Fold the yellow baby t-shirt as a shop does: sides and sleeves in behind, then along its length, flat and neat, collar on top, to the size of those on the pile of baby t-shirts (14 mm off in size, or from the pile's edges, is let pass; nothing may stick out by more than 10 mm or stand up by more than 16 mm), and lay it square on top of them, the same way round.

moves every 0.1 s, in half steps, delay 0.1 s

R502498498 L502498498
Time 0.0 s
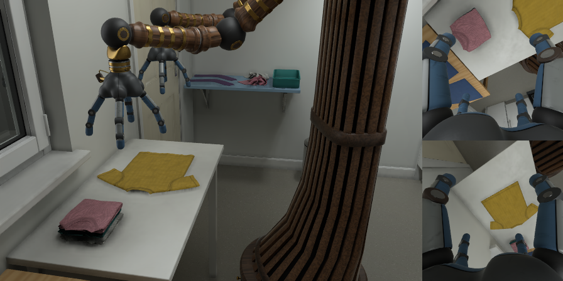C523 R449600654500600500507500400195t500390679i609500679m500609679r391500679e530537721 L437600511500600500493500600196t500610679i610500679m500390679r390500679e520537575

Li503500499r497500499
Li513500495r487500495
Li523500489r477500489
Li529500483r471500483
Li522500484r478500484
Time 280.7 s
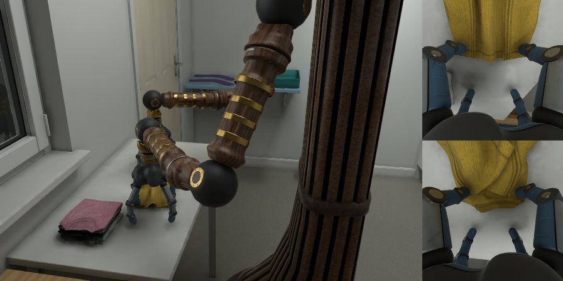C523 R443676612499600505426496568135t500422679i577500679m500577679r423500679e541609645 L452676518500600494565504576151t500585678i586500679m500414679r414500679e504603432

hold
Li498499501
Ri502499500 Li499499501
L502502498
L501502496
L501502494
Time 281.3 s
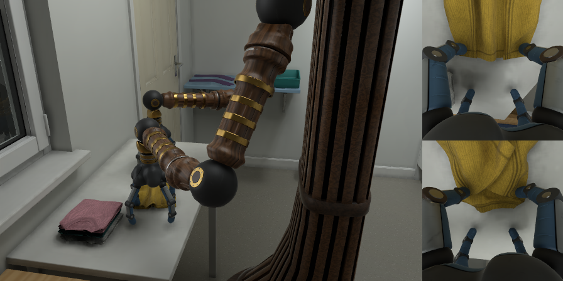C523 R443676612499600505426496568135t500422679i578500679m500577679r423500679e541609645 L452676518500600494565504576152t500586679i585500679m500414679r414500679e504603432

L503502493
L503502491
L502502490i499499500e495494497
L504502489e495494495
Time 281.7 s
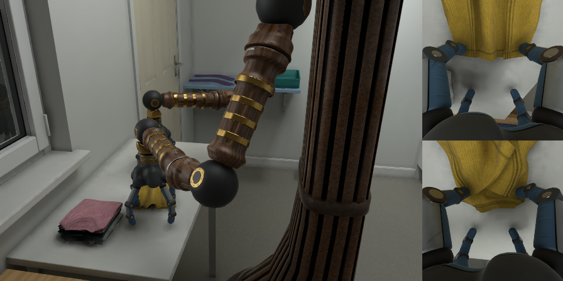C523 R443676612500600505426496568135t500422679i578500679m500577679r423500679e541609645 L452676517500600494565504575152t500586679i586500679m500414679r414500679e504603431

L504502489t500499499
L502502490i498499500
Rt500499501i502499501 L502502490498498498500
L503502491
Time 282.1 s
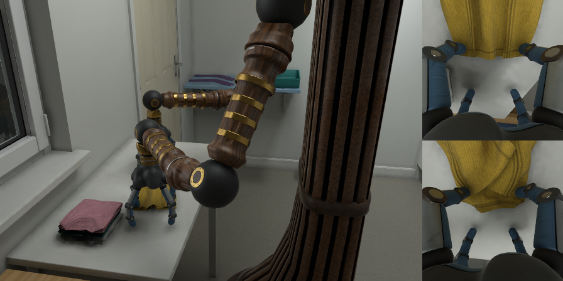C523 R443676612500600505426496568135t500422679i578500678m500577679r423500679e541608645 L452676515501600494565504576152t500586678i587500679m500414679r414500679e504602429

L503502491
hold
L501502494t500500501i497499501
L501502496
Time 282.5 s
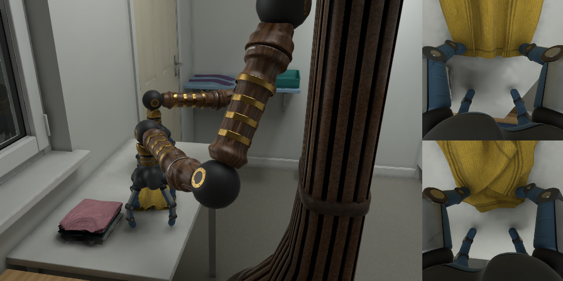C523 R443676612500600505426496568135t500422680i578500679m500577679r423500679e541608645 L453676514501600494565504576152t500586678i587500679m500414679r414500679e505602428

Rt500499499
hold
hold
Li497499500
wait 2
Rt500501500
Li497500501
R504496497e487494506
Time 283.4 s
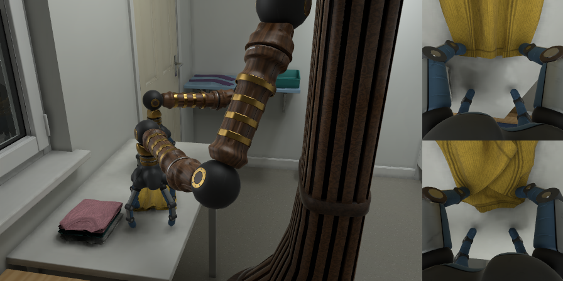C523 R443676612499600505426496568135t500422679i578500679m500577679r423500679e541609645 L453676514501600494565504576152t500586679i586500679m500414679r414500679e505602428

R504484497e485492508
R502472498e485492508
R502462498t500498500i501500500m500502500r498500500
R502462488502498500500t500492501i505501500m500508501r493500500
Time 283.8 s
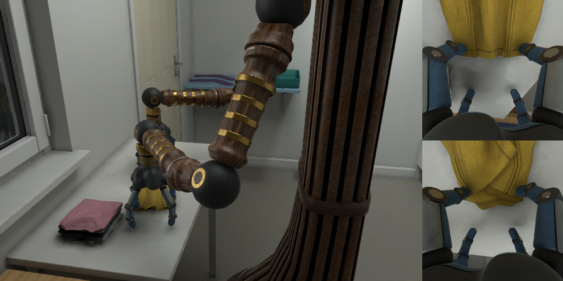C523 R443672612500600506426496567135t500423679i580499679m500577679r423500679e540608646 L453676514501600494565504576152t500586679i586500679m500414679r414500679e505602428

R506470473502494500500t500487500i511501499m500513500r487500499 Lt500500499
R505484467500494500500t500487500i512501500m500513500r487500500
R504494471
R506498471498498500500i504500500
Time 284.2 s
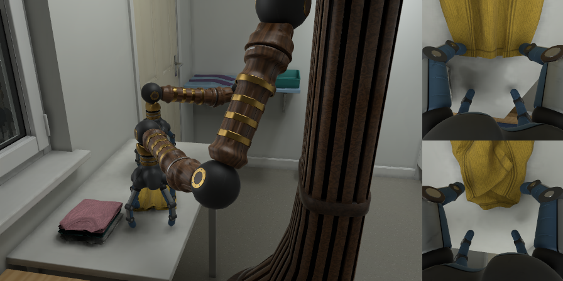C523 R444667607500600507424496565162t500409679i591500679m500590679r409500679e538607645 L453676514501600494565504576152t500586678i586500679m500414679r414500679e505602428

R505500467
R506502461498498498500e486500490 Lt500500501i498500500
R506502459498498498500
R506502459496498501500
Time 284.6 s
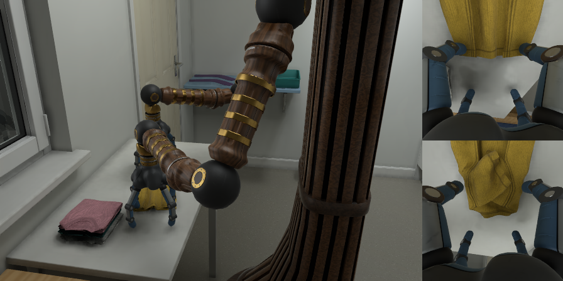C523 R444667599501600506423497564166t500407679i593500679m500592679r407500679e537608643 L453676514500600494565504576152t500586679i586500679m500414679r414500679e505602428

R506502457496498501500
R506502459
R506502459498498500500 Lt500499500
R504502463496498501500
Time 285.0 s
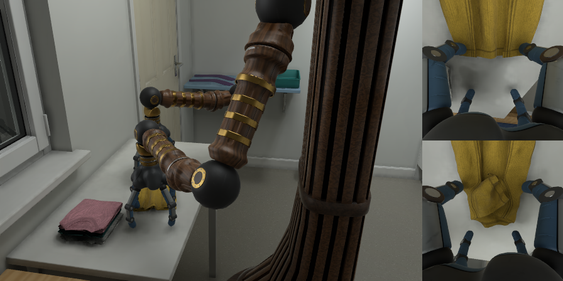C523 R445668590501600504422498563166t500407679i593500679m500592679r407500679e535609639 L453676514501600494565504576152t500586679i586500679m500414679r414500679e505602428

R505502467e489500492
R505500481
R503500493 Li498499501
hold
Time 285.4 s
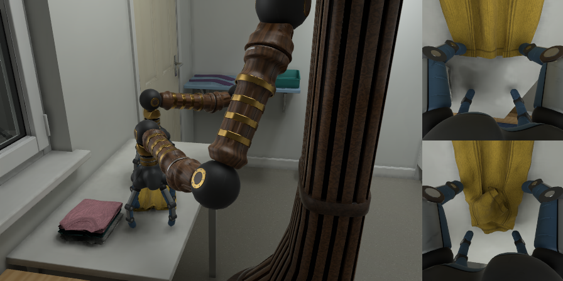C523 R446668584500600502422499563166t500407679i593500679m500592679r407500679e534610637 L453676514501600494565504576152t500586679i586500679m500414679r414500679e505602428

hold
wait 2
R500504500496500501500 L502490498
R500510498494500501500 L502478498
R502512500 L502468500i499500500
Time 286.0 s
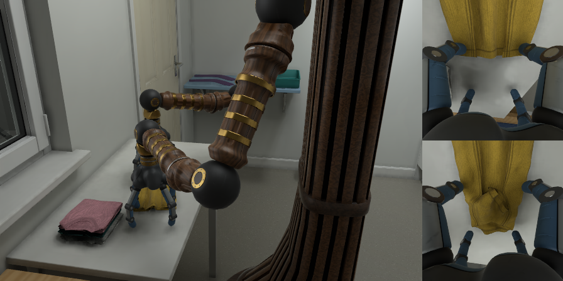C523 R446669584500600501422500563166t500407679i593500679m500592679r407500679e534610636 L453675514501600494565504576152t500586679i585500679m500414679r414500679e505602428

R504514499 L502462502i501501500
R502522502 L502466500
R502532502 L502474500
R502530502 L504486497502500500500
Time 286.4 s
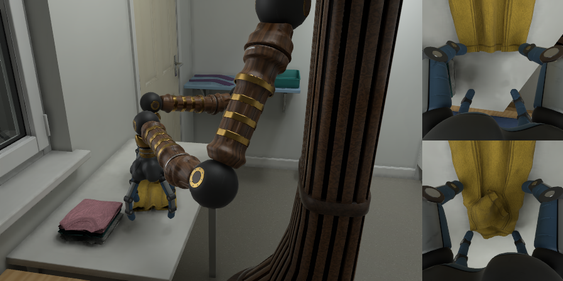C523 R445672583500600500422500563166t500407679i593500679m500592679r407500679e536611636 L453668513501600493565504576152t500586679i585500679m500414679r414500679e504601428

R502520500 L508494497504500499500t500497500i499500499m500503500r502500500
R504510499 L509492495t500492500i493500499m500509500r508500500
L508488497502500502500t500489500i489500500m500512500r511500500
R502504500m499501500 L506490499t500491500i488500500m500512500r511500500
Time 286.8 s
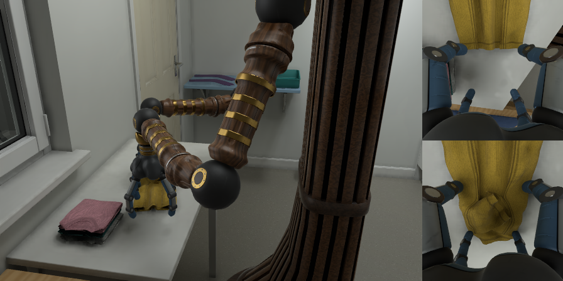C523 R446677584500600500422500563166t500407679i593500679m500593679r407500679e537612635 L454666513501600495565503576145t500582679i583500679m500418679r417500679e505601426

R502502500 L506490499t500494500i488500500m500512500r512500500
R502490500 L508492497500498500500t500496500i488500500m500512500r512500500
R502476500 L510492497500498502500t500496500i488500500m500512500r512500500
R502464500e489492510 L512492496t500492500i488500500m500512500r512500500e498494490
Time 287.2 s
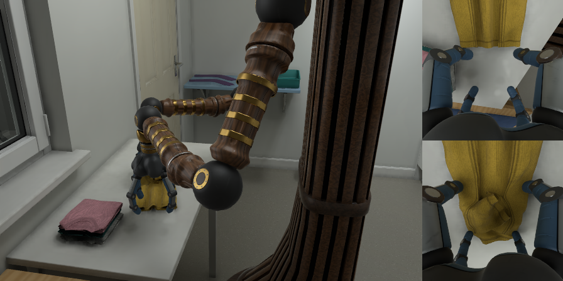C523 R445676584500600500422500563167t500407679i593500679m500593679r407500679e536612635 L455664512501600496564503577120t500572679i568500679m500433679r431500679e506601425

R503462495e485492508 L512490496500500502500t500488500i488500500m500512500r512500500
R505476469e483496493 L514492496501500504500t500488500i488500500m500512500r512500500
R508492446e479502479 L516494496t500488500i488500500m500512500r513500500
R508504458 L516494496501500504500t500488500i488500500m500512500r513500500
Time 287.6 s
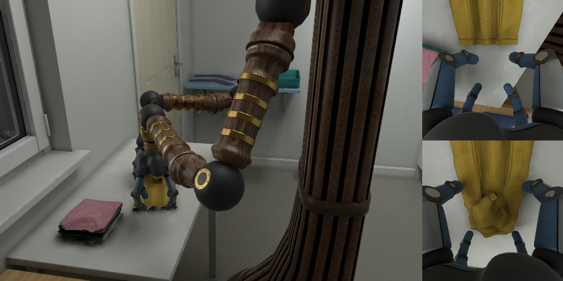C523 R446670581500600499422500563167t500407679i593500679m500593679r407500679e534611635 L457662511499600496564504577093t500560679i553500679m500448679r446500679e507599422

R504512485 L516494496501500504500t500487500i488500500m500512500r513500500
R502522500 L516494496501500504500t500487500i488500500m500512500r513500500
R502532502 L517494495501500504500t500487500i495500500m500505500r506500500
R502530502 L517496495501500504500t500489500i494500500m500505500r506500500
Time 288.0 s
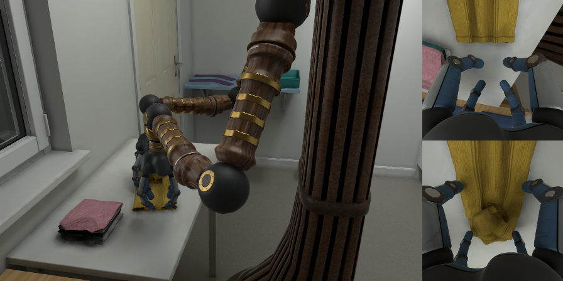C523 R446672575500600500422500563167t500407679i593500679m500593679r407500679e533612632 L460661510496600497564505577062t500544679i539500679m500462679r462500679e510599420

R502522502 L517496495501500504500t500494500i496500500m500503500
L517496495501498504500t500497499i495500499m500505499r506500498
Rm501499500 L517496495501498504500t500493497i488500496m500512496r512500495
R502504502 L517498495499500504500t500499500i499500500m500501500r500500499
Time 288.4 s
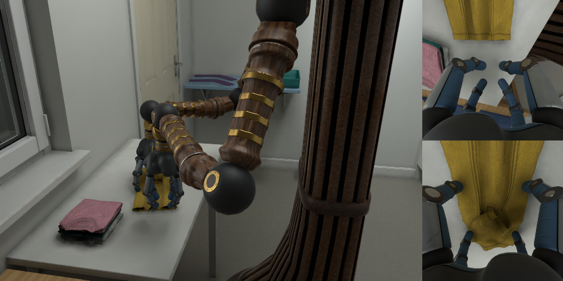C523 R446677575500600500422500563167t500407679i593500679m499594679r407500679e534612631 L463660509492600498563507577046t500533679i533500679m500467679r468500679e512598417

R502502502 L518498497499500504500m500497501r496500501
R502490502 L514498496501500504500i505500502
R502476502 L514498496501500504500
R502464502 L514498496r499500501
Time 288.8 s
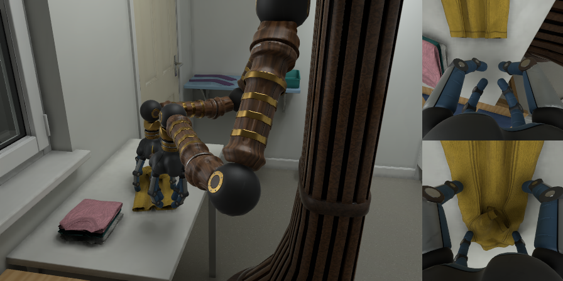C523 R446676575500600500422500563167t500407679i593500679m500593679r407500679e534612631 L466660508489599498563509577044t500532679i531500679m500469678r469500678e515597414

R502462502e485490510 L514498498500500502500
R502474500 L510498500500500502500
hold
hold
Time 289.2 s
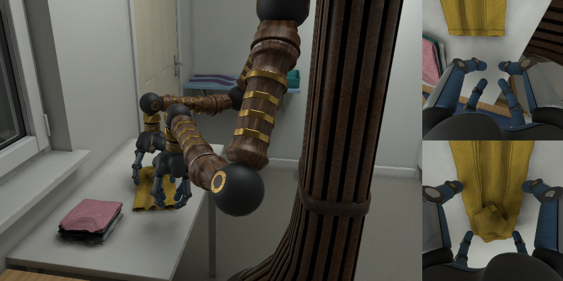C523 R446669575500600500422500563167t500407679i593500679m500593679r407500679e533611633 L468660507487599498563510577045t500532679i532500679m500468679r467500679e516595412

L500500500
hold
hold
R503498504
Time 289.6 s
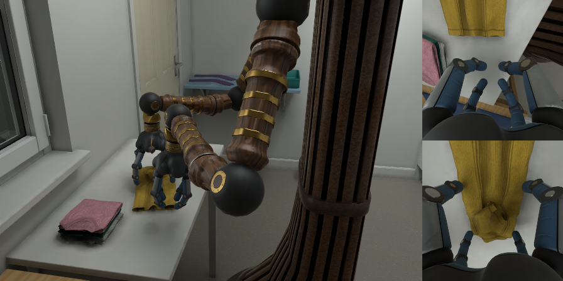C523 R446670575500600500422500563167t500407679i593500679m500593679r407500679e533611633 L468660507487599498563510577045t500532679i532500679m500468679r467500679e516596412

hold
hold
hold
R504488501t500501500m500498500
R506478501t500507501i491500501m500490501r509500501
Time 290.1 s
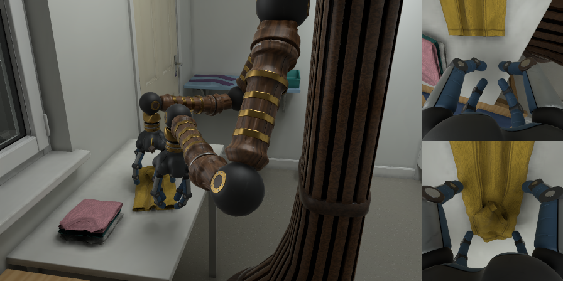C523 R446669575500600500422500563167t500407679i593500679m500593679r407500679e533611633 L468660507487599498563510577045t500532679i532500679m500468679r467500679e516596412

R508474501t500502500i498500500m500498500r502500500
R509478503t500506500i495500500m500495500r505500500
R511484504t500509499i492500499m500492499r508500499
R511492504i490500500m500488500r510500500
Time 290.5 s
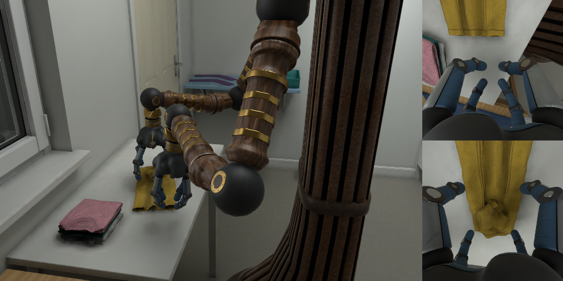C523 R448665576500600500422500563157t500411679i589500679m500588679r412500679e533611633 L468660507487599498563510577045t500532679i532500679m500468679r467500679e516596412

Rt500507500i489500500m500488500r511500500
Rt500506500i488500500m500487500r512500500
Rt500506500i489500500m500488500r512500500
Rt500506500i488500500m500488500r512500500
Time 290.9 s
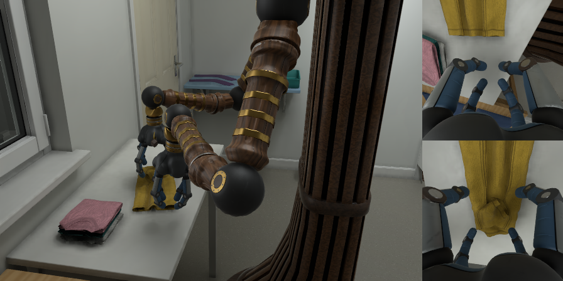C523 R449664576500600500422500563131t500422679i575500679m500573679r425500679e534611633 L468660507487599498563510577045t500532679i532500679m500468679r467500679e516596412

Rt500507500i488500500m500488500r512500500
Rt500510500i488500500m500488500r512500500
Rt500512500i488500500m500488500r512500500
Rt500512500i488500500m500488500r512500500
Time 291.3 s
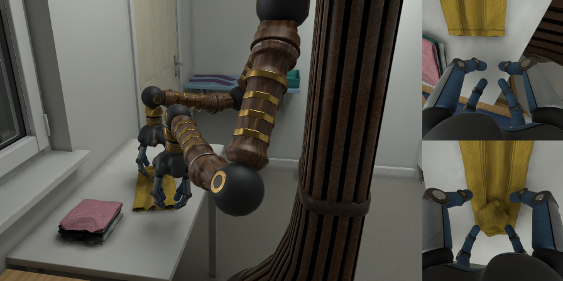C523 R449664576500600500422500563107t500432679i561500679m500558679r440500679e534611633 L468660507487599498563510577045t500532679i532500679m500468679r467500679e516596412

Rt500512500i487500500m500488500r513500500
Rt500512500i487500500m500488500r513500500
Rt500512500i487500500m500488500r513500500
Rt500512500i487500500m500488500r513500500
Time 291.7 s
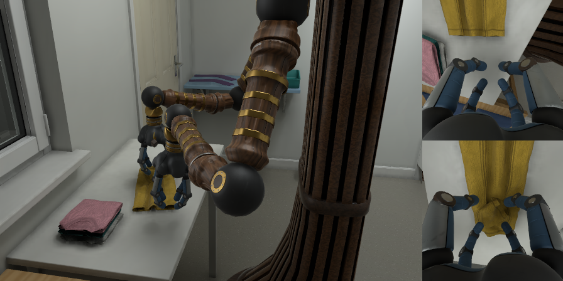C523 R449664576500600500422500563076t500448679i546500679m500544679r455500679e534611633 L468660507487599498563510577045t500532679i532500679m500468679r467500679e516596412

Rt500512500i487500500m500488500r513500500
Rt500512500i487500499m500487500r513500499
Rt500512500i487500499m500488500r513500499
Rt500512500i494500499m500494499r506500499
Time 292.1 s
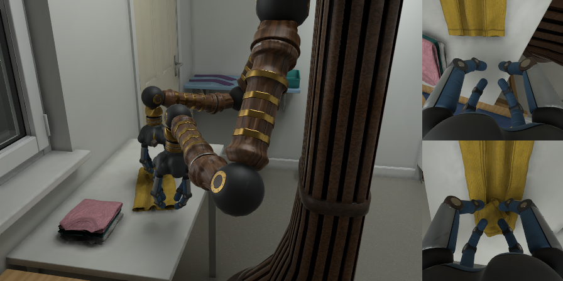C523 R449664576500600500422500563046t500463679i530500679m500529679r471500679e534611633 L468660507487599498563510577045t500532679i532500679m500468679r467500679e516596412

Rt500512500i495500500m500495499r505500500
Rt500508496i487500494m500485493r513500494
Rt500501500i498500500m500498500r502500500
Rt500502499i497500499m500498499r503500499
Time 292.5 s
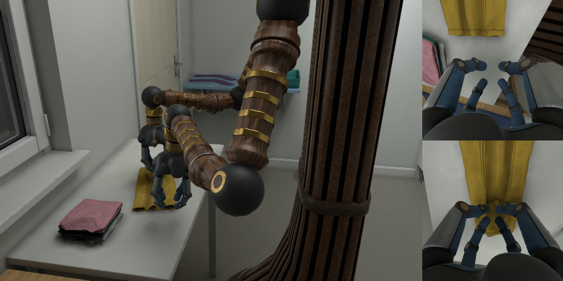C523 R449664576500600500422500563021t500478678i520500678m500519677r481500678e534611633 L468660507487599498563510577045t500532679i532500679m500468679r467500679e516596412

Rt500510496i489500494m500491494r511500494
Rt500502501i503500502m500504502r497500502
Rt500502499i496500498m500496498r504500498
Rt500495503i508500504m500508504r492500504
